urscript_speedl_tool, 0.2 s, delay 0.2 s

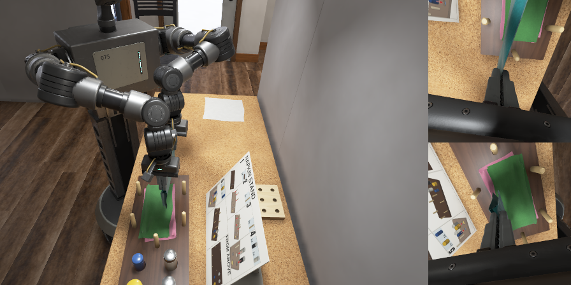R -128 700 583, 0 100 0, -100 0 6, 2. L -117 700 784, 0 100 0, -100 0 6, 2. Base. Camera 934, 4 65 76, 100 -6 0

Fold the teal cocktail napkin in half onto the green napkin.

speedl(in_tool([0.075, -0.064, 0.022, 0.01, 0.01, -0.17]), a=5) # right
rq_move(243) # right
speedl(in_tool([0.079, -0.034, 0.021, 0.00, -0.01, -0.15]), a=5) # left
rq_move(255) # left
set_base([0.000, 0.000, 0.00])
